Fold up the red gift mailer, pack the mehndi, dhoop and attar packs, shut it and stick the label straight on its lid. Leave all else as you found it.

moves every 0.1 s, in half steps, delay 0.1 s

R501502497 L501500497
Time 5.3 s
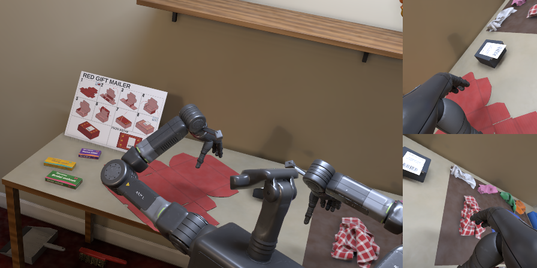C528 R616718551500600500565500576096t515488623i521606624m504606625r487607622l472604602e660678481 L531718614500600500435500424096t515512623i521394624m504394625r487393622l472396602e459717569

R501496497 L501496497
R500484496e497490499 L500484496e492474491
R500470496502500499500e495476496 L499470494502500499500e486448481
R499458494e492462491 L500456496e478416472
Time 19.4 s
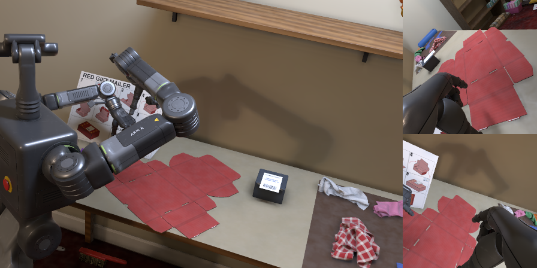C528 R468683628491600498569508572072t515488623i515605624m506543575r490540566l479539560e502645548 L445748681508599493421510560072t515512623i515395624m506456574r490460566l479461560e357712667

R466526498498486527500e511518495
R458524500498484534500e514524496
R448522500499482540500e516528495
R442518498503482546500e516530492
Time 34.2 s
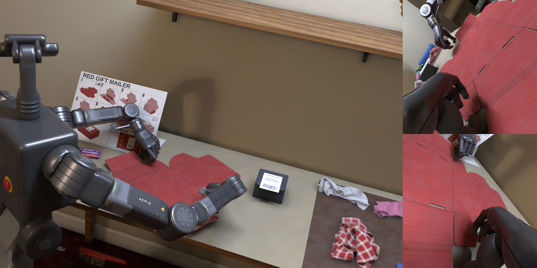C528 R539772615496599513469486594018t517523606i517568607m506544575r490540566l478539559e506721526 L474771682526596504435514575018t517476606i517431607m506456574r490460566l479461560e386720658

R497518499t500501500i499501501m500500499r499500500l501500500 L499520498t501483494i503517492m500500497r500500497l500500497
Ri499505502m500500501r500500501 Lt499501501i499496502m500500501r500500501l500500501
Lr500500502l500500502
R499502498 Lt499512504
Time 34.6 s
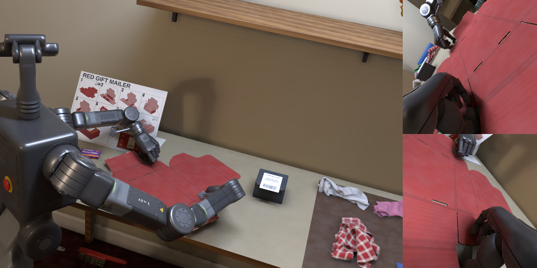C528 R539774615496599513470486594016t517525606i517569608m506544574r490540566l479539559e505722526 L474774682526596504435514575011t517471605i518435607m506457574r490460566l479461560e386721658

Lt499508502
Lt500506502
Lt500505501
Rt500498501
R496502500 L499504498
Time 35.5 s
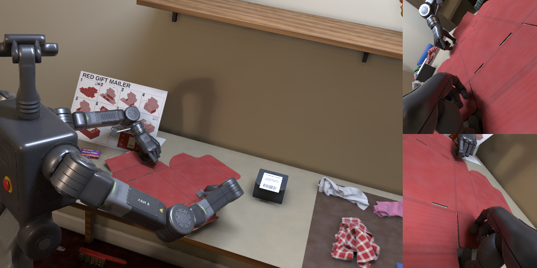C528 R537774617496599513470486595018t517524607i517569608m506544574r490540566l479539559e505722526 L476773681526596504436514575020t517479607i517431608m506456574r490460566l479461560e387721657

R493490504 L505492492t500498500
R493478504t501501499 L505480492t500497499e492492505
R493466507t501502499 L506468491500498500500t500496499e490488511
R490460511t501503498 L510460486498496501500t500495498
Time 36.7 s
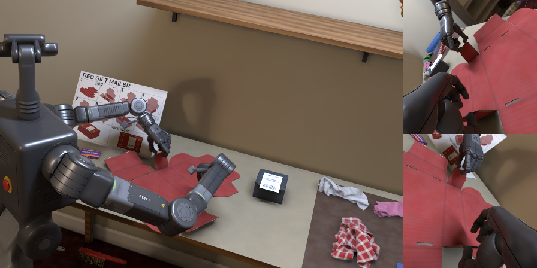C528 R526756628495599516470483594014t518527604i517569608m506544574r490540566l479539559e506719530 L487756670520598500420517558014t516473604i517431608m506456574r490460566l479461560e389718659

R463512539517500504500t500500502 L540514463480476491500
R462522538515500505500t499498503 L539522464482478490500t501502502
R467528535515500505500t499496503 L534528467485480491500t500504503
R470530531518500506500t499497502e479524508 L529532468485484488500
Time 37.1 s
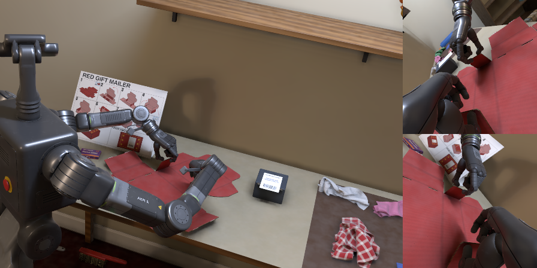C528 R519759637492596526471473592015t518527606i517569608m506544574r490540566l479539559e502724532 L495759663526596490413528542015t517474606i517431608m506456574r490460566l479461560e390723654

R474536526518500506500t499497501 L524536471489490486500t500502501
R477540519515500505500 L518540477492496486500
R483540515514500503500 L513540483494498487500
R491536508510500501500 L508536490496500490500
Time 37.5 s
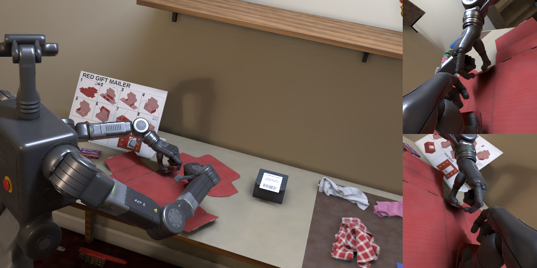C528 R514767642488592537472462588018t517524607i517569608m506544574r490540566l479539559e497729534 L500767658536592485415539535017t517475607i517431608m506456574r490460566l479461560e391730649

R497528502 L503528493t500501500
R497500499500500500500 L501500497500500500500
R499470498494500499500t500500499 L499472498503500505500e493484519
R497434492489500497500 L492434498505500511500
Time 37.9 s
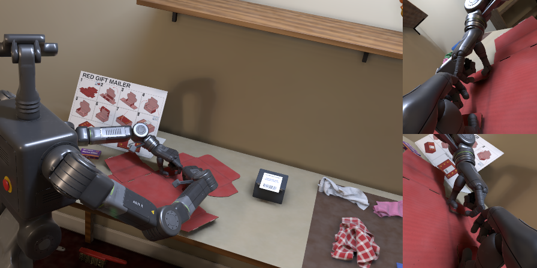C528 R514767642489592537472461588018t516524607i517569608m506544574r490540566l479539559e497730534 L500766657536592485415539536018t517476607i517431608m506456574r490460566l479461560e391730649

R494404480483500496500t501501499 L477404498507500515500
R488420446482500494500 L444420493508500516500t500499500
R480460408485500495500 L407460487505500516500
R476492386486500497500 L384492485504500514500
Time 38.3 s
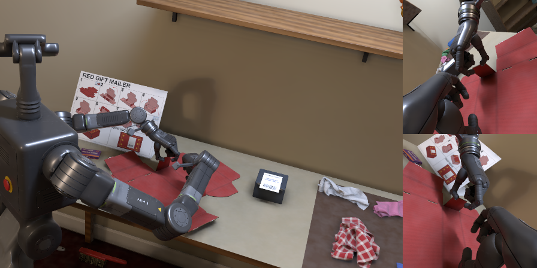C528 R512752631492596526471473592017t517525606i517569608m506544574r490540566l479539559e504724524 L489752656525596490411527537017t517476607i517431608m506456574r490460566l479461560e382724658

R476498378488500496500e517492388 L379500484505500511500
R475506381488500496500 L379506484505500511500
R477512380489500497500 L378512486502500511500
R479522383490498499500 L382522489501502509500
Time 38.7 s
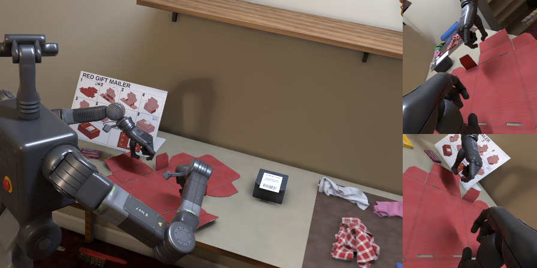C528 R507752606496598518471481594017t517525606i517569608m506544574r490540566l479539559e506722500 L464752653518598494409519537017t517476607i517431608m506456574r490460566l479461560e358723661

R482534384493498500500 L383534490501502509500
R487554400496498500500 L400554494
R490576419496500500500 L420576496500500504500e422488485
R494578452 L451578497
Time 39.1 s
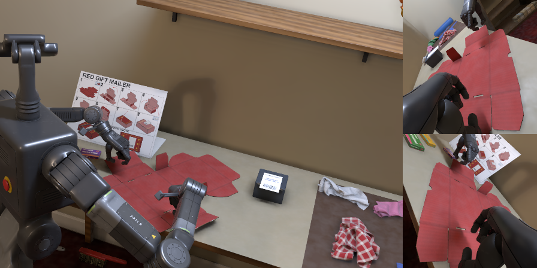C528 R504763584496599514470485594017t517525606i517569608m506544574r490540566l479539559e502719480 L442763652514599495409515538017t517476607i517431608m506456574r490460566l479461560e338720659

R497564480 L481564500
R502548496 L497548499
R501534502 L500534500
R501520502 L500520500
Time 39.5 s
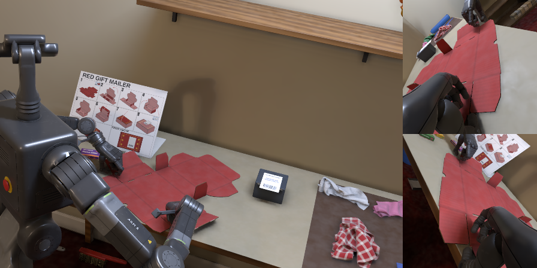C528 R503773582496599514470486594017t517525606i517569608m506544574r490540566l479539559e499722479 L439773652513599494409514538017t517476607i517431608m506456574r490460566l479461560e336722657

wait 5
R502504499t499500501
hold
hold
R494504506t500499501 L502504499
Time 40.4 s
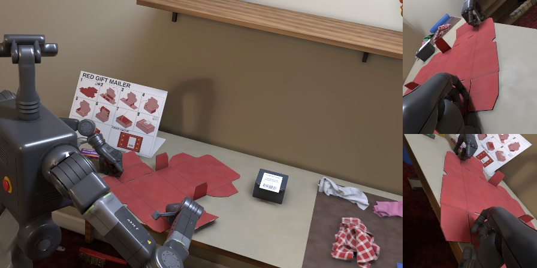C528 R503774582496599514470486594016t517526606i517569608m506544574r490540566l479539559e499722479 L439774652513599495409514538017t517475606i517431608m506456574r490460566l479461560e336722657

R489504512 L504504495
R486504516t500499501 L508504490
R486504516 L511502488t500500501
R490496511 L508496490
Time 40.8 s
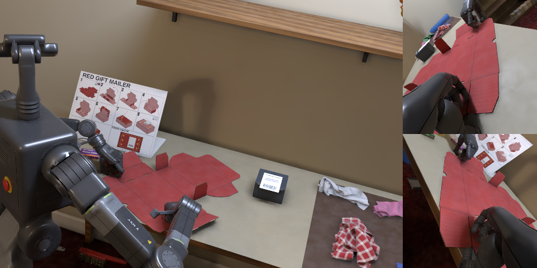C528 R502774584496599513470486595018t516524607i517569608m506544574r490540566l479539559e499723480 L440774651513599495408514538018t516476607i517431608m506456574r490460566l479461560e337723656

R491488508 L507488493
R493478507 L507476493
R491466508t502502498 L508466490t502497499
R487462513t503503497 L510462486t503496498
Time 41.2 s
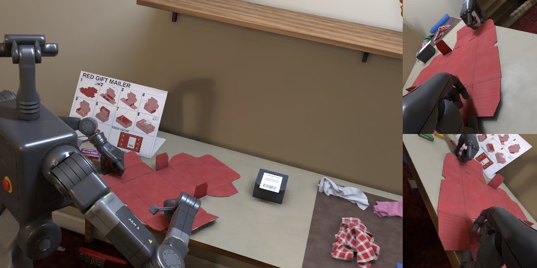C528 R501769585496599513470486594020t515522608i517569608m506544574r490540566l479539559e500722481 L441769650513599495409514538020t515478608i517431608m506456574r490460566l479461560e337722657

R481460519t503504497 L514460482t503496497
R475460525 L522460475t503495497
R470466531t503505498 L528464469t503495498
R466474536 L532472464t503495499
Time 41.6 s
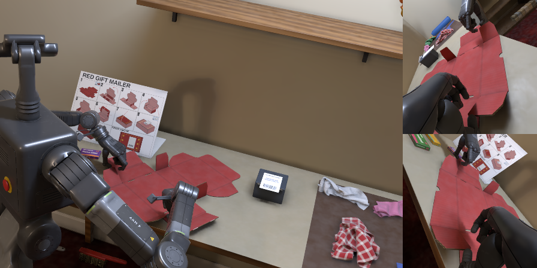C528 R497760589496599513470486594018t516524605i517569608m506544574r490540566l479539559e502721484 L445760646513599495409514538018t516476605i517431608m506456574r490460566l479461560e340721659

R464482537t503504499 L535480462
R461488539506500501500t502503501 L535490462497500495500t503496500
R462496540512500504500 L537496461495500489500t502498502
R461506539515500505500t501500503 L536506459496500486500t501500502
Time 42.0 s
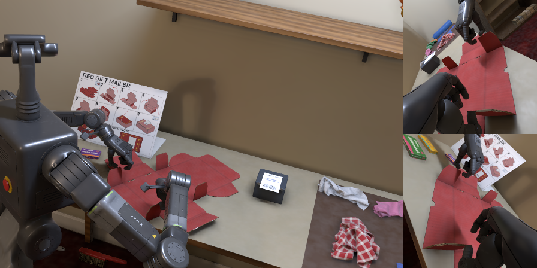C528 R490756597495598517470482594013t518528603i517569608m506544574r490540566l479539559e502725490 L452756638517598493409518538013t519471604i517431608m506456574r490460566l479461560e347724659

R461516539515500505500t500498503 L536514459495500484500t500502503
R464524537515500505500t500496503 L532524461493500485500t499504503
R466526536516500507500t500497502 L532530464493500485500t499504503
R471532530517500504500t500497502 L528534469495500484500t499503502
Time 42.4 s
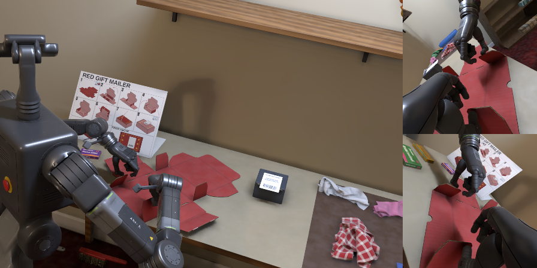C528 R482760605491596527471471591016t518526606i517569608m506544574r490540566l479539559e498731494 L459760630527596489412529537015t519474607i517431608m506456574r490460566l479461560e350731654

R475540525517500504500t499498501 L524538473495500484500t499503501
R481542519515500505500 L518542479493500485500t499502500
R487540513512500504500 L512540485494500487500t499502500
R493534507508500502500t499500500 L507534493t499501500
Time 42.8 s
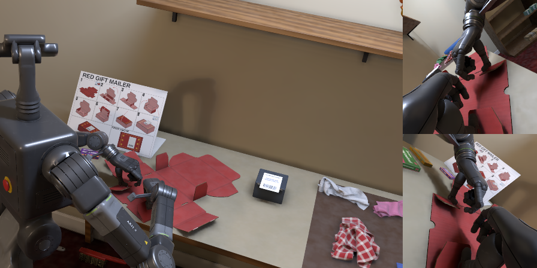C528 R478767610488592537472461588018t518524607i517569608m506544574r490540566l479539559e493737494 L464767625536592485415539536018t517476607i517431608m506456574r490460566l479461560e350736649

R497522502t499497500i500502500 L502522496t499500499
R500492500497500499500t497491501i499508500 L502494499501500502500
R502462503492500498500t497483507i498513507 L500468500501500506500
R508422514486496492500t496476512i498516515 L499432503504500510500
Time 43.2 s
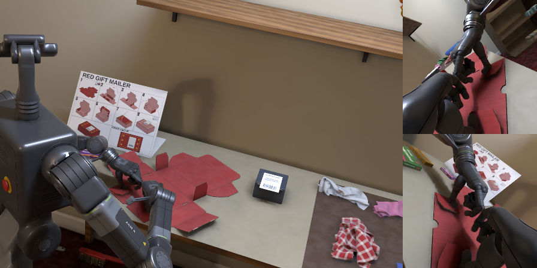C528 R478763610489593534471464589036t514512612i515581613m506544574r490540566l479539559e494736495 L464764625534593486414537536018t516476606i517431608m506456574r490460566l479461560e350736650

R514406526479488485500t498476513i499517515 L492414505508504514500t501497500i500502500
R529430557470474471500t503483509i501517509 L463428516515520517500t501498499i501503499l500500499
R543470584465460463500t503491504i501514502 L434452527521536518500t501493498i501507497m500500498r500500498l500500498
R542516587466458465500t501497500i500509498 L415478537523546518500t500499500i500501500m500500501r500501500l501500500
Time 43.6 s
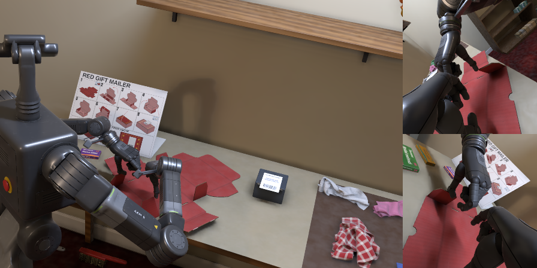C528 R484752620502599516451487587068t516490624i515601625m506544574r490540566l479539559e504726519 L456751628524597492417524550013t517473605i518435607m506456574r490460565l478461559e351726658

R533550569475466471500t500498499 L414496535522548517500t500498500i500502500m500500499r500500499l501500500
R521560537487482482500i500502499 L441516523515534512500t500502501i499497501m500500501r500500501l500500501
R507552512496494493500t500499500 L472528508509516506500
R502532499 L493524500502506503500
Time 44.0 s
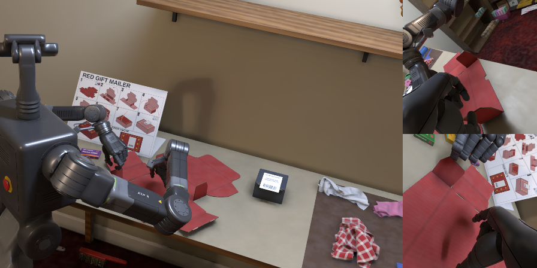C528 R490762630514599504438506578072t515488623i515605623m506544574r490540566l479539559e502723534 L444753634514599499430511570013t517473606i517434607m506457574r490460566l478461560e346719662

R501512497
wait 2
R499502498
hold
R499502498
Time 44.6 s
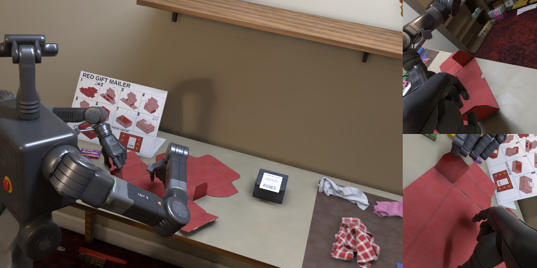C528 R490763629514599505438505578072t515487623i515605623m506544574r490540566l479539559e502723534 L444754634514599499430510571014t517473606i517433607m506457574r490460566l478461560e347719662

hold
hold
R499502498
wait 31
R501520497 L499524498t500498500i500502500
R501538497 L500546500t500495500i500504500
R501542497 L501546497i500505500
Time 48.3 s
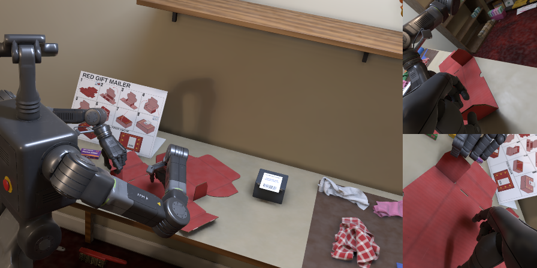C528 R490768629514599504438505578072t515487623i515605623m506544574r490540566l479539559e501725533 L444760634513599499430510571009t517470606i518436607m506457574r490460566l478461560e346721661

R502532499 L501534497i500505500
R500526500 L499524498i500505500
R500530500 L497520499t500499500i500505500
R502534499 Lt500501500i500505500
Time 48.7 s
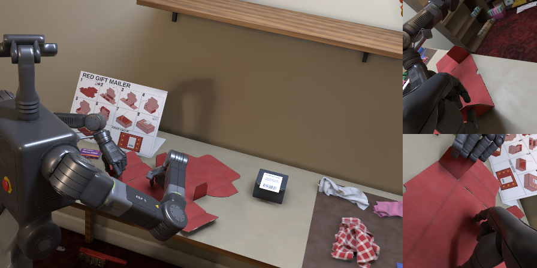C528 R490770629513599507437502578072t515487623i515605623m506544574r490540566l479539559e500726533 L444762633514599499431510571005t517468606i518441608m506457574r490460565l478461560e346722660

R502538499 Lt500502500i500505500
R502540499 Li501505500
R502542499i502499500 Li501505500
Rt500502501 Lt501498499i500501499
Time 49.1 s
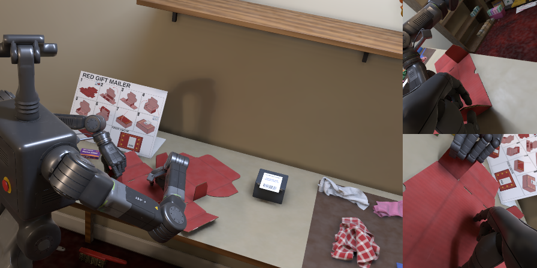C528 R490771630512599509437501578076t515485622i513609622m506544574r490540566l479539559e500727532 L443763633514599499430510571004t517470606i519447608m506457574r490460566l478461560e346722659

Ri503495502 Lt501493498i501504497m500500498r500500498l501500498
Rt500504501i503493503 Lt501489496i501507495m500500497r500500497l501500497
Rt500505502i504490504 Lt501487495i501509495m500500497r500500497
Ri504487505 L508498505i501506497m500500497r500500497l501500497
